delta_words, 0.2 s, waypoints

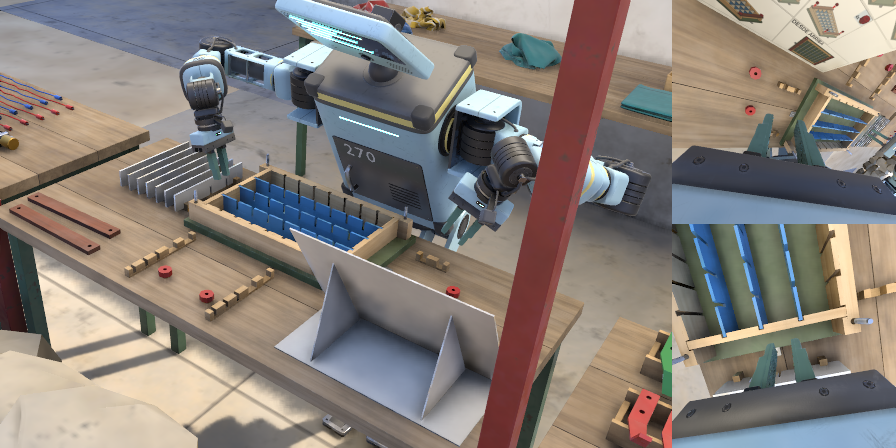R -252 872 1697, 21 97 -15, -58 0 -81, 21. L 281 752 1250, -35 90 25, -83 -43 35, 30. Base. Camera 960, 3 51 86, 100 -5 0

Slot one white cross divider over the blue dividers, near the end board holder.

R away 1 tipaway 0 L right 0 tipaway 0 B487469500
